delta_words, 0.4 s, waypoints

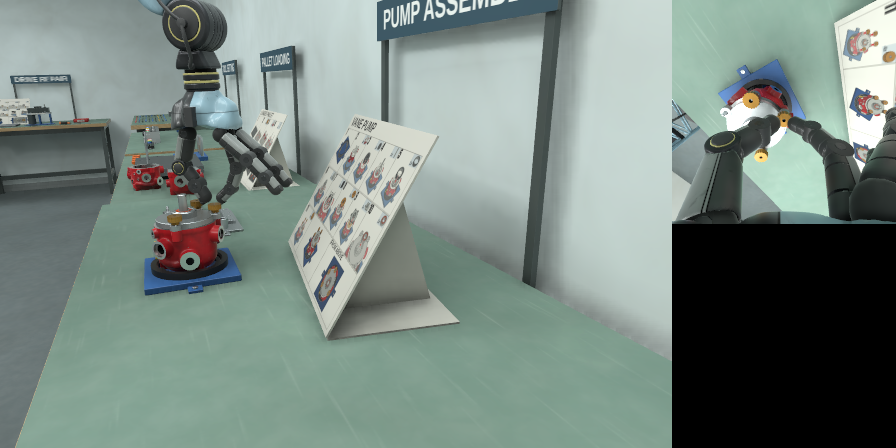R -225 192 873, 1 100 0, 98 -1 -18, 9, tips 0 -17 176, 30 126 155, 0 15 178, -30 126 155. Base. Camera 338, -1 28 96, 100 2 0

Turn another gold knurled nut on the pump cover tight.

R near 1 ccw 46 close 1t500500500i500499501m500500500r500500500 B500500500
